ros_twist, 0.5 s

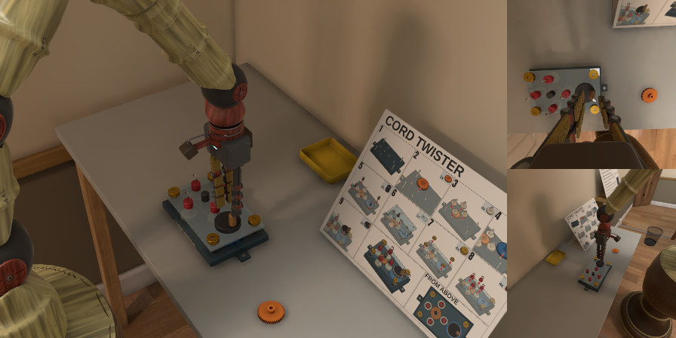R 493 152 125, 1 0 -100, 5 -100 0, 30. Base. Camera 42 -740 1034, 38 67 -64, 87 -50 -1

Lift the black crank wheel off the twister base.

twist: {linear: {x: 0.003, y: -0.003, z: -0.038}, angular: {x: 0.00, y: 0.00, z: 0.00}}
gripper: {position: 0.030}
cmd_vel: {linear: {x: 0.000, y: 0.000}, angular: {z: 0.000}}
